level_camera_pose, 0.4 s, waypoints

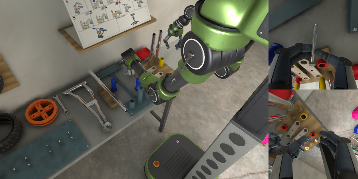R 269 750 986, 4 100 0, 100 -4 2, 36, tips 0 -27 145, 12 26 146, -12 26 146. L 14 941 922, 13 99 3, -17 -1 98, 4, tips 0 11 129, 12 -10 130, -12 -10 130. Base. Camera 960, 3 77 64, 100 -4 0
R567688497504600500600496502036t500500500i500500500m500500500 L504735480513599503483499598004t500500500i500500500m500500500 B500500500

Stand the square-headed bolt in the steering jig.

R567688496504600500600496502036i500499500 L497725465483597520505481598000t500496498i500503498m500503499
